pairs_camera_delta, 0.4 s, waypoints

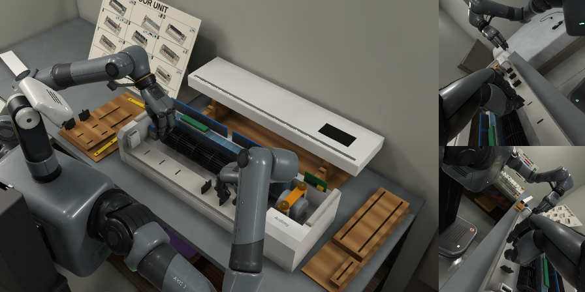R 28 134 1215, -5 68 73, -80 -47 38, 15, tips 16 31 123, 25 63 125, 6 62 124, -13 40 67. L -173 -51 1407, 5 74 67, -73 -43 53, 0, tips 16 -39 123, 24 -53 125, 6 -54 124, -13 -42 56. Base. Camera 1165, 0 -72 -69

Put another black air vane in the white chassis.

R: position x=+0 y=+1 z=+0 rotation rx=+0.0 ry=-0.1 rz=+0.0 grip=+1 thumb thumb_x=+0 thumb_y=-1 thumb_z=+0 index index_x=+0 index_y=+0 index_z=+0 middle middle_x=+0 middle_y=+1 middle_z=+0 ring ring_x=+0 ring_y=+0 ring_z=+0 | L: position x=+40 y=+64 z=+17 rotation rx=+0.1 ry=-0.1 rz=-0.1 thumb thumb_x=+4 thumb_y=-24 thumb_z=-10 index index_x=-1 index_y=+15 index_z=-6 middle middle_x=+0 middle_y=+10 middle_z=-5 ring ring_x=+0 ring_y=+0 ring_z=+0 | base forward=+0 left=+0 turn_left=+0.0
